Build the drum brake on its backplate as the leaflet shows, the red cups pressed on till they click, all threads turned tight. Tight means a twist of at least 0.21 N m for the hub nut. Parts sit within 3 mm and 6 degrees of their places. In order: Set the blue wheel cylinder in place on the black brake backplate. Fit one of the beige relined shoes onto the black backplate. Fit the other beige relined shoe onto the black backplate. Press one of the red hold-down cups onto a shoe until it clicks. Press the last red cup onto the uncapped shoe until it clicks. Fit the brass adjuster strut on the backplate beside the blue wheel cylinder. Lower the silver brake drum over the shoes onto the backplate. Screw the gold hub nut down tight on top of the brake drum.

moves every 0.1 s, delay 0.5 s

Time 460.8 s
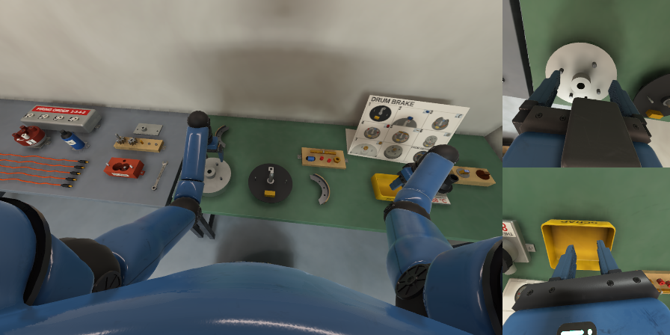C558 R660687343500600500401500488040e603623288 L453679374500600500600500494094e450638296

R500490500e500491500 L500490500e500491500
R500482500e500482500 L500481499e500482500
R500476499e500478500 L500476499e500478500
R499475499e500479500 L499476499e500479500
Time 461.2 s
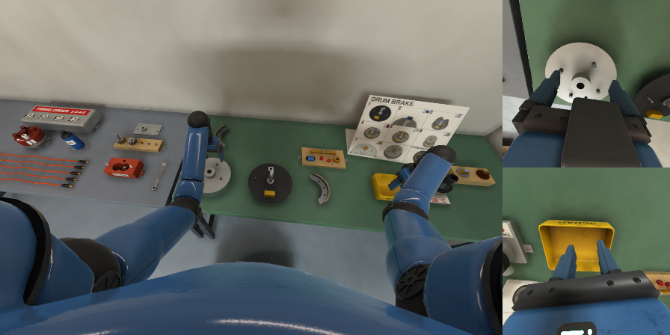C558 R659688343500600500401500488040e602624288 L453679374500600500600500494094e449638297

R499477499e500480500 L499477499e500479501
R500483500e500479500 L500483500e500480499
R500492500e501484500 L500492500e500486499
L500498500
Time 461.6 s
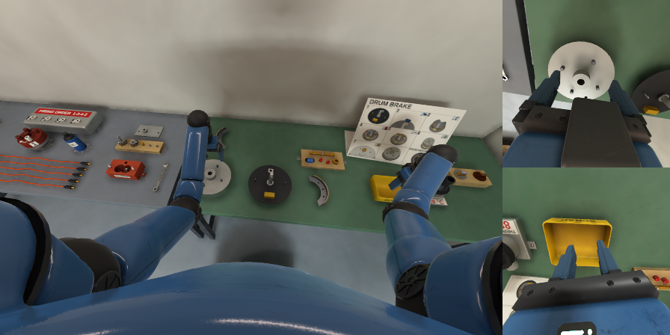C558 R659687343500600500401500488040e602625287 L453678374500600500600500494094e449639296

R500500500
hold
hold
hold
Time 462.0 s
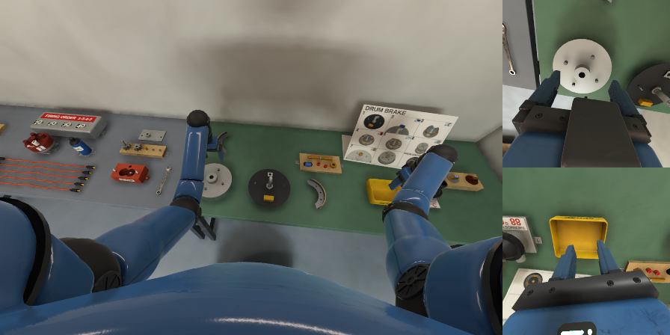C558 R659687343500600500401500488040e602625288 L453678374500600500600500494094e449639297

B502500499
B506501496
B512502492
B517503488
B521504485
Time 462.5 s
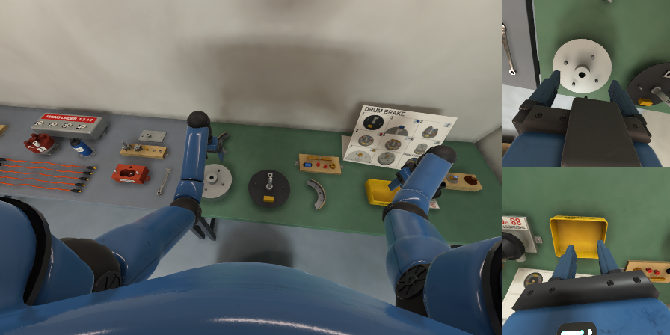C558 R659688343500600500401500488040e602624287 L453679374500600500600500494094e449638296

B525504483
B528504481
B530505480
B530505479
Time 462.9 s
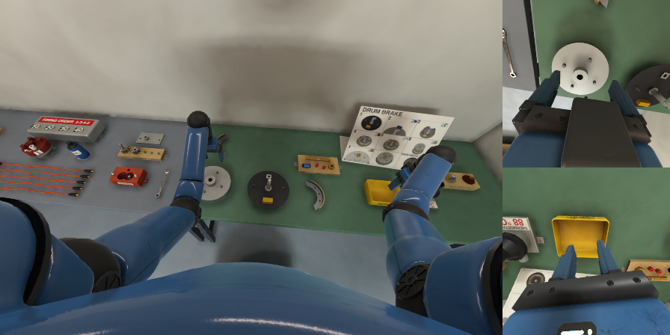C558 R659687344500600500401500488040e602624288 L453678375500600500600500494094e449638297

B530505479
B529504480
B527504481
B524504483
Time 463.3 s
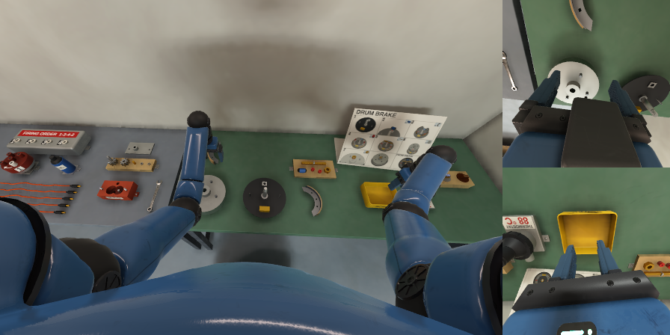C558 R659688343500600500401500488040e602624287 L453679374500600500600500494094e449638294

B520504486
B516503489
B511501492
B505501496
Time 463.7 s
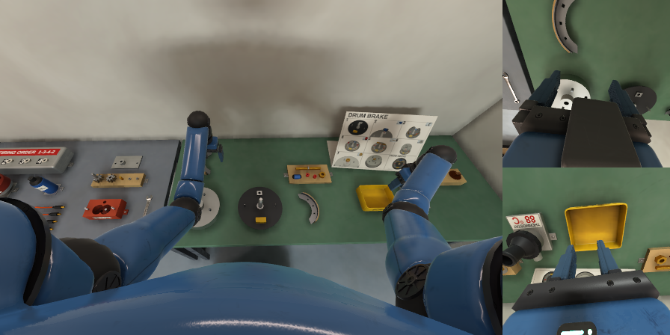C558 R659688343500600500401500488040e602624287 L453679374500600500600500494094e449638294

hold
hold
hold
hold
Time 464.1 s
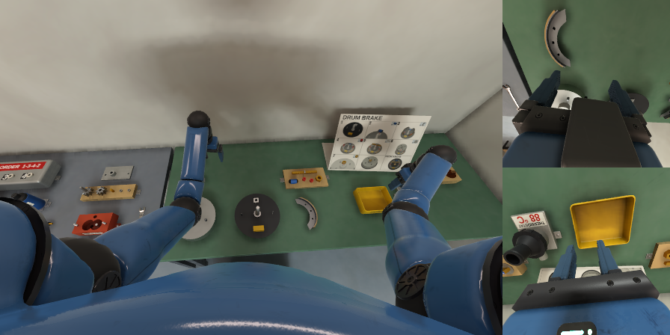C558 R659688343500600500401500488040e602624287 L453679374500600500600500494094e449638295

hold
R498501502
R485501503500497500500
R470501505500492500500
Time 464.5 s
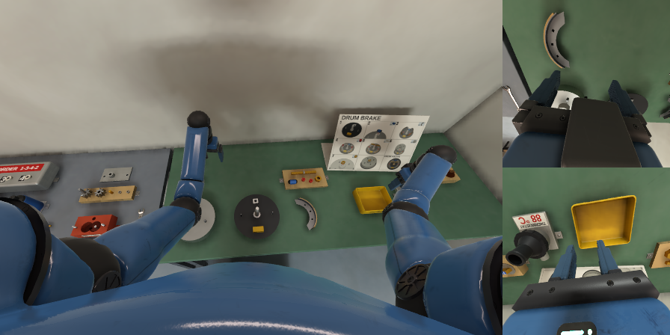C558 R659688343500600500401500488040e602624288 L453679374500600500600500494094e449638297

R457502507500487500500
R450503508500482500500
R447504509500478500500
R447505510500476500500
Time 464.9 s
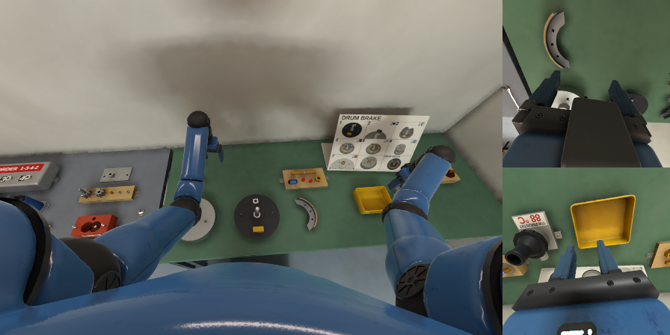C558 R658688343500600500401500487040e601624287 L453679374500600500600500494094e449638296

R447506511500474501500
R448507510500473501500
R448507510500473500500
R448508509500472500500
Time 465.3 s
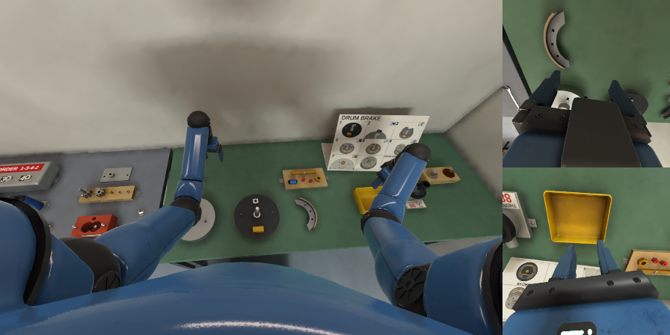C558 R639689347501600500406500465040e590633285 L453679374500600500600500494094e449638297

R448508509500472501500
R448508510500473501500
R448509510500473500500
R448510510500474500500
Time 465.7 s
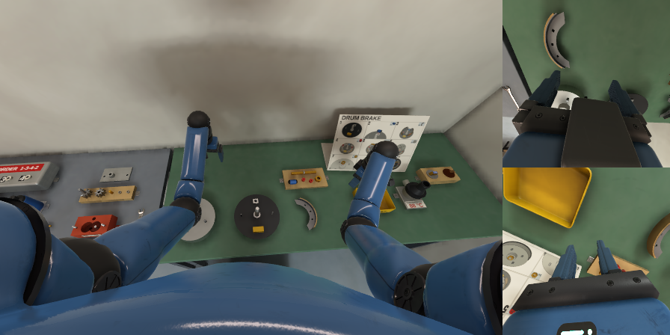C558 R615692351500600500428500431040e578639282 L453679374500600500600500494094e449638296

R448511510500477501500
R449512509500479501500
R451511509500482500500
R454511509500485500500
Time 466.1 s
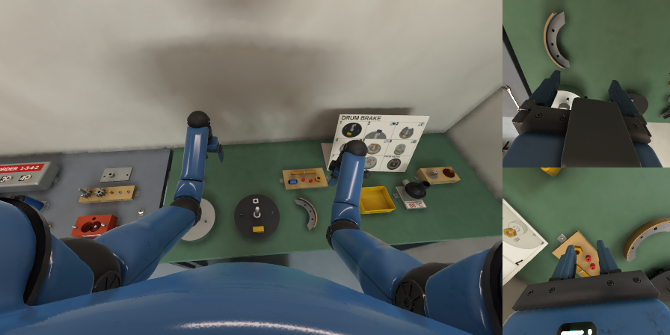C558 R592695356500600500464500407040e568643280 L453679374500600500600500494094e449638297

R462511508500491501500
R472511505
R485510503
R494510501501500500500
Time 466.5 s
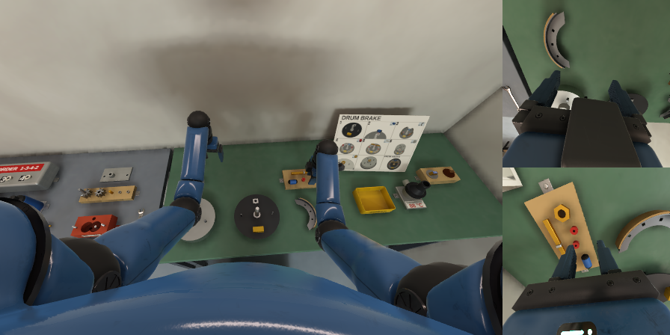C558 R568701360500600500498500400040e560643281 L453679374500600500600500494094e449638296

R499507500
R500504499
hold
hold
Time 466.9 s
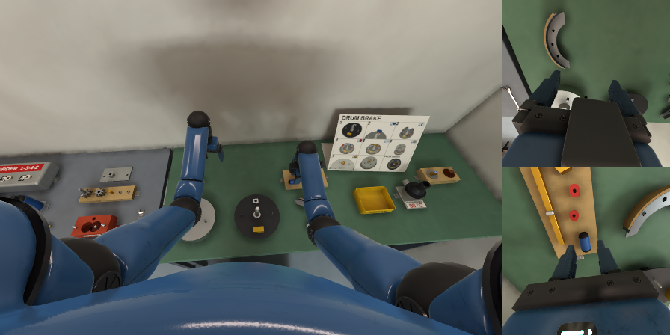C558 R553706363500600499509499400040e555642283 L453679374500600500600500494094e450638296

hold
hold
hold
hold
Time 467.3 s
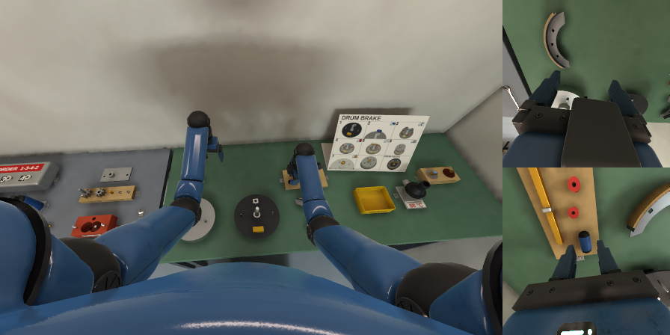C558 R552709363500600500509500400040e554642284 L453679374500600500600500494094e449638297

R501499499
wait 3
R501508501500501500500
R503516502500502500500
R502517501
R501515500
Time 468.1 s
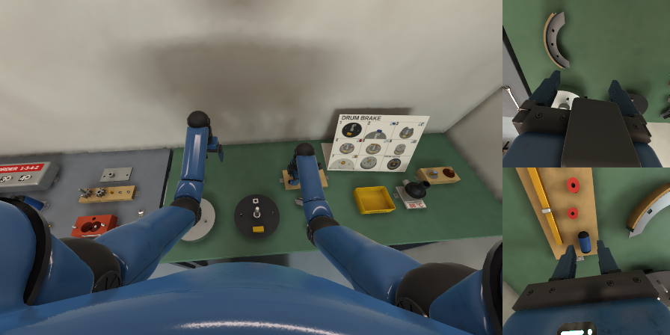C558 R553708363500600500509500400040e554642283 L453679374500600500600500494094e449638297

R500508500
R500502500
hold
R500499500500500500460
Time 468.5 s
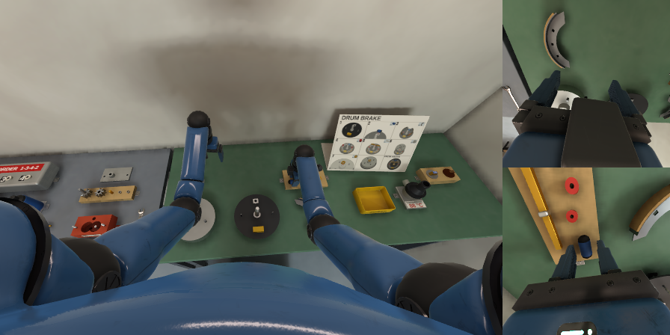C558 R553713364500600500508500400040e554642284 L453679374500600500600500494094e449638297

R500500500
hold
hold
hold
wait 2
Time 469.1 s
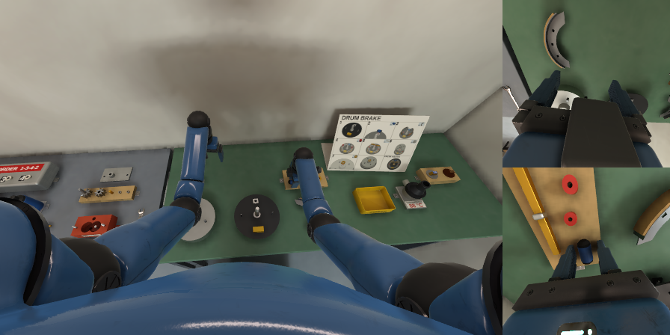C558 R554716364500600500508500400040e554641285 L453679374500600500600500494094e449638297

hold
R499488499
R496476497
R482471490
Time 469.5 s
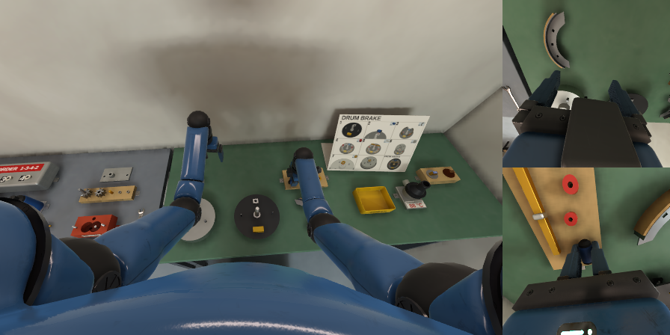C558 R553716364500600500508500400022e554641285 L453679374500600500600500494094e449638296

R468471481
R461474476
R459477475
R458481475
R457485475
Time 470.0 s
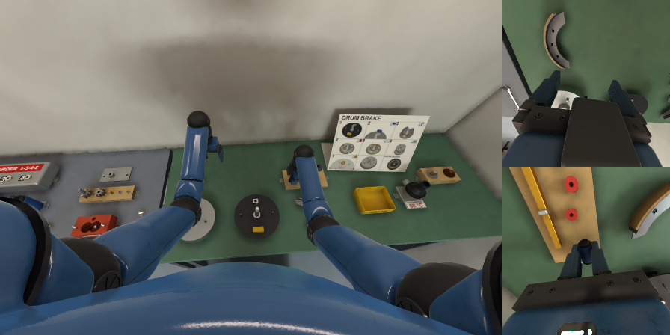C558 R552710362500600500507500400022e554642283 L453679374500600500600500494094e449638296

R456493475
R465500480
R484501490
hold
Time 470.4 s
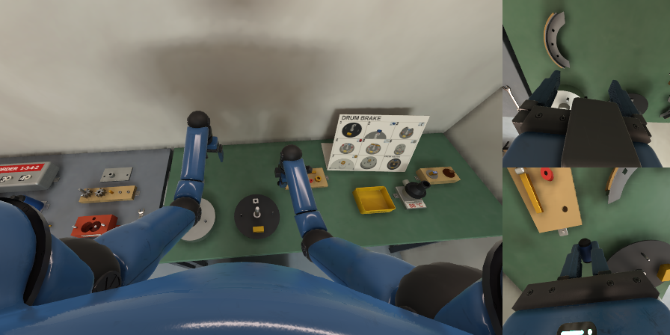C558 R535699353501600501508501400012e550646275 L453679374500600500600500494094e450638297

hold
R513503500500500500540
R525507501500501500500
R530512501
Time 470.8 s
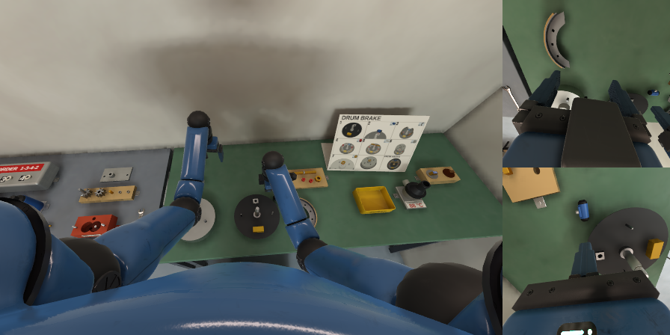C558 R519696343501600500508500400000e545648269 L453679374500600500600500494094e450638297

R528517500
R519525500
R510530500500501500500
R504523500
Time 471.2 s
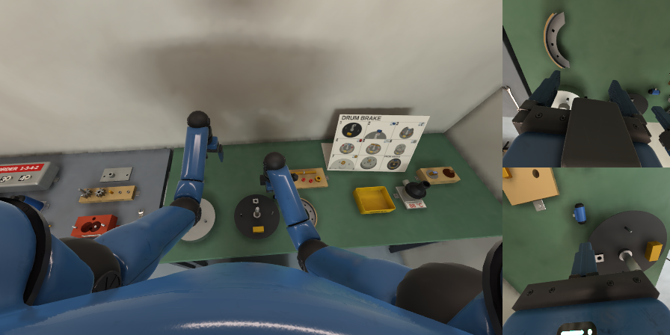C558 R522697343501600500507500400000e546648268 L453679374500600500600500494094e449638296

R500513500
R500506500
R500502500
hold
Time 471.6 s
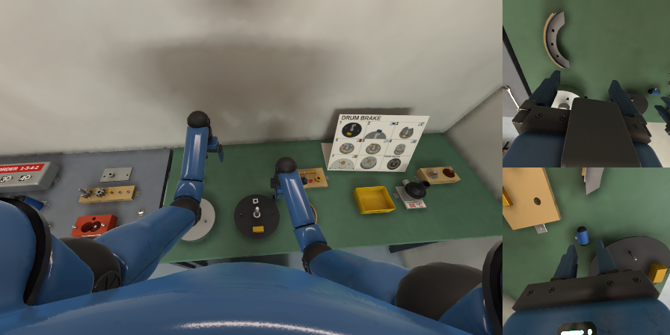C558 R532706343500600500506500400040e549649266 L453679374500600500600500494094e449638297

R500500500
hold
hold
hold
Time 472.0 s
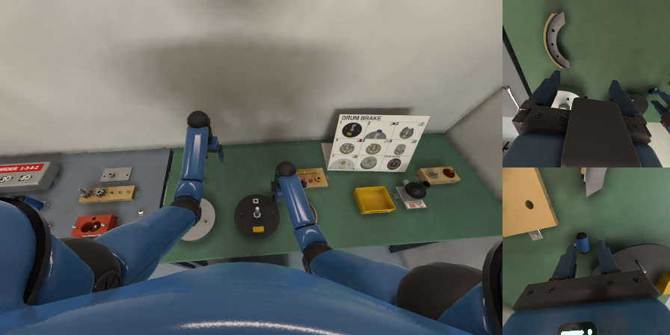C558 R533712343500600500506500400040e550649265 L453679374500600500600500494094e450638296

hold
R501504504
R502508507
R502511506500501500500
R501513503
R500513501
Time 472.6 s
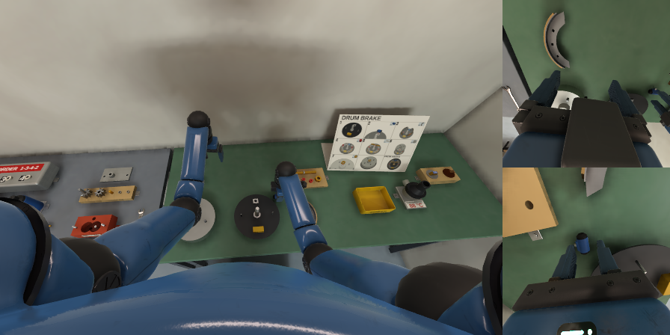C558 R533712343500600500506500400040e550649265 L453679374500600500600500494094e449638296

R500511500
R500506500
hold
hold
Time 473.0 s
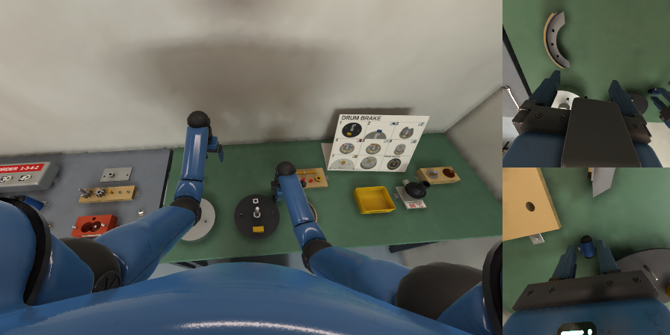C558 R534716346500600500505500400040e549648268 L453679374500600500600500494094e449638296

R500500499500500500460
hold
R500499500
hold
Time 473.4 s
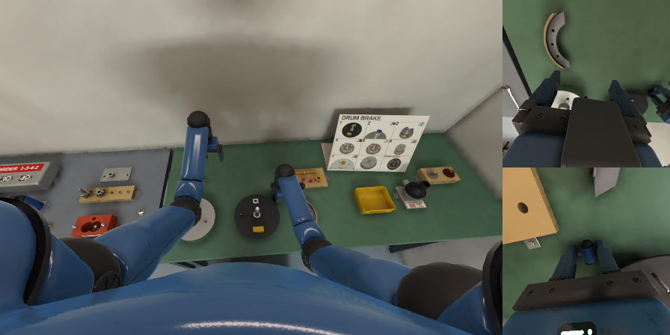C558 R534720346500600500505500400040e549648269 L453679374500600500600500494094e449638297

hold
hold
hold
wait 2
R501490498
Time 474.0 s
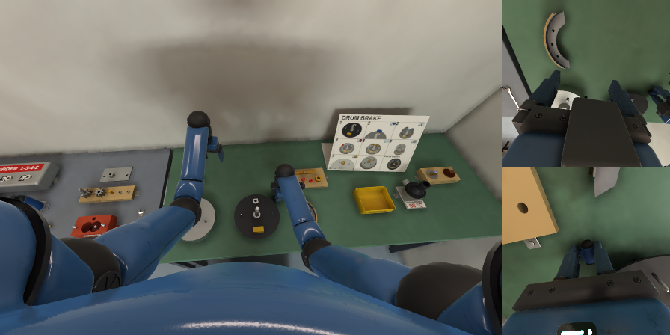C558 R534720346500600500505500400030e549648269 L453679374500600500600500494094e449638296

R504481495500502501500
R513476484500507500500
R521476472500511500500
R525480467500514500500
R526487467500516500500
R523502470500515500500
R520516474499511500500
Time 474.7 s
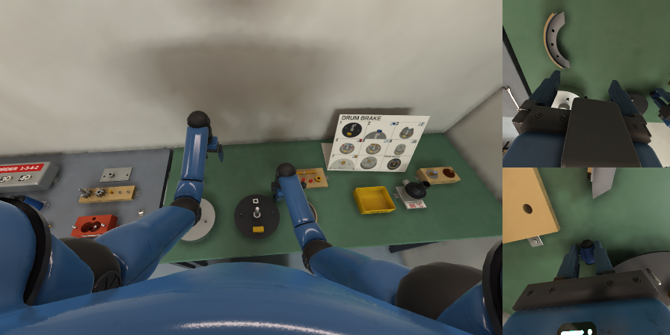C558 R534716345500600500504500400029e550648267 L453679374500600500600500494094e449638296

R514523482499506499500
R508524490500503499500
R504519495
R502511498
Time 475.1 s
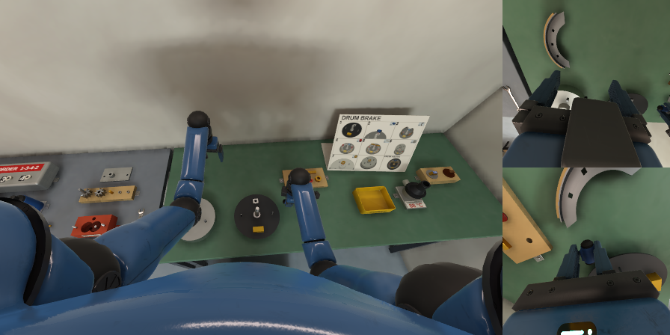C558 R545707332499600501483501401030e553652252 L453679374500600500600500494094e449638297

R500505499
R500502500
hold
hold
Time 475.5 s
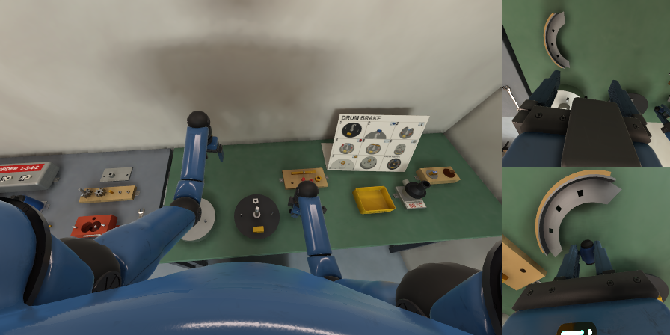C558 R551717324500600500472500404030e555652244 L453679374500600500600500494094e449638296

hold
hold
hold
R499499500
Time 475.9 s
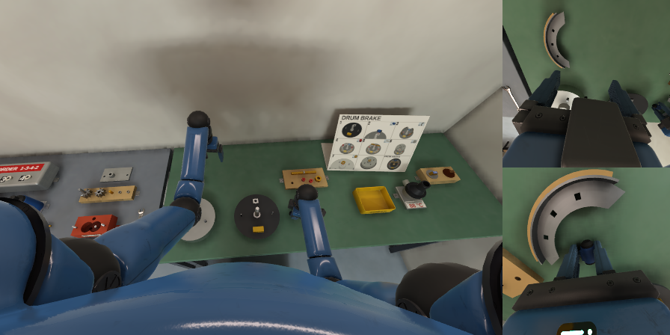C558 R552720323500600500472500404029e555652244 L453679374500600500600500494094e449638297

hold
hold
hold
R500500500500500500512
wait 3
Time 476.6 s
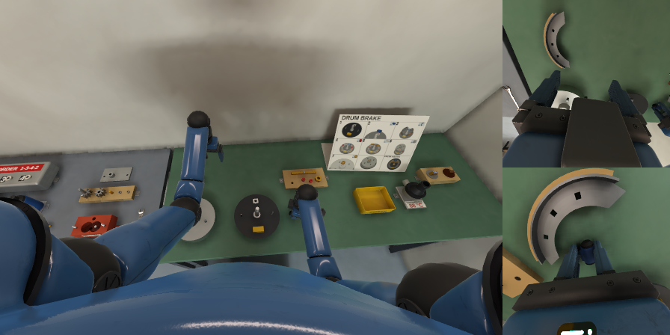C558 R551720323500600500472500404030e555652244 L453679374500600500600500494094e449638296

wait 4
R500484500
R500470500501498500516
R500468498505490497500
R500474496510480493500
R499486496513473489500
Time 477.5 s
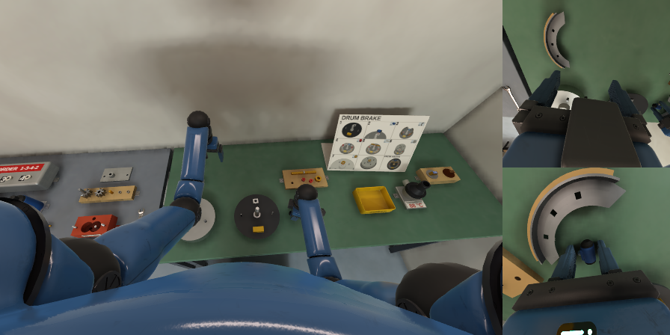C558 R551720323500600500472500404042e555652244 L453679374500600500600500494094e449638296

R499496496515470486500
R500500497515469485500
R500500498514469484500
R499500499513471483500
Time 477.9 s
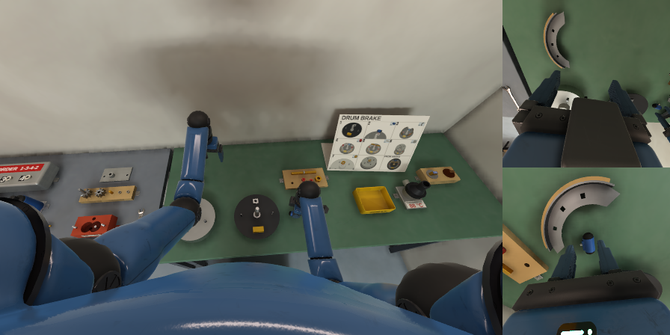C558 R551710323502600504478504402042e555652241 L453679374500600500600500494094e449638296

R499501498513473481500
R499500498512474480500
R499500498512476479500
R499501497512478479500
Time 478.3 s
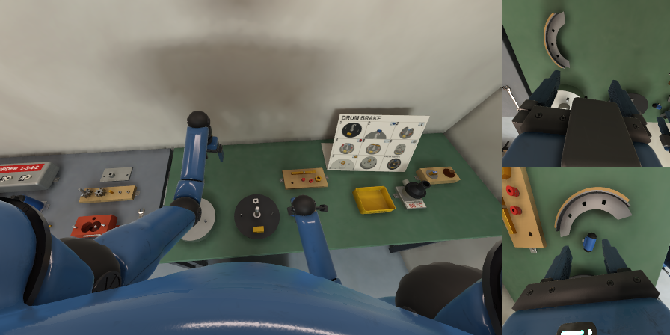C558 R551706322514595529525525406058e558651226 L453679374500600500600500494094e450638297

R498502496511479478500
R498505496511483479500
R498509496510486481500
R498511497506491488500
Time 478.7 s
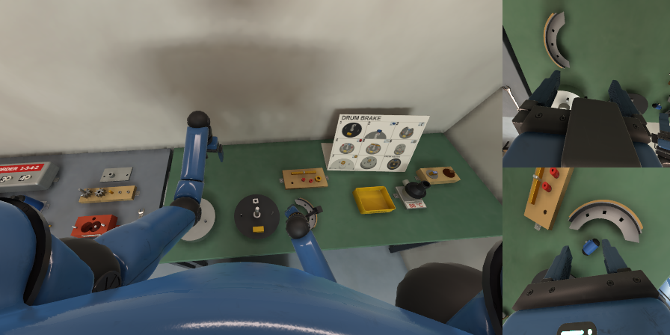C558 R551707321522581554569526433058e564648215 L453679374500600500600500494094e449638296

R499510498
R500507500501499499500
R500504500
hold
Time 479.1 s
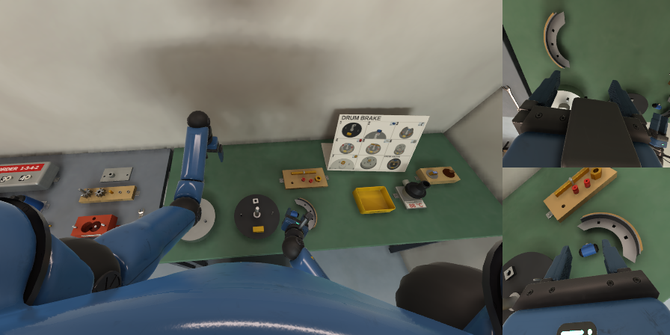C558 R550708320526562574592508461058e573645211 L453679374500600500600500494094e449638297

hold
R502503504499499500500
R503506508500498500500
R503506510500498501500
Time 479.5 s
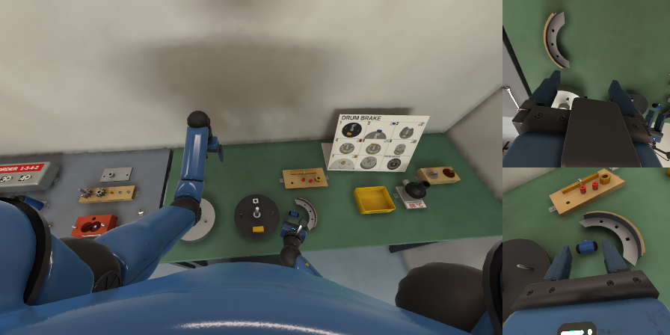C558 R549712319525555580595500470058e575645212 L453679374500600500600500494094e449638296

R502506510
R502506509
R502505508
R501503505
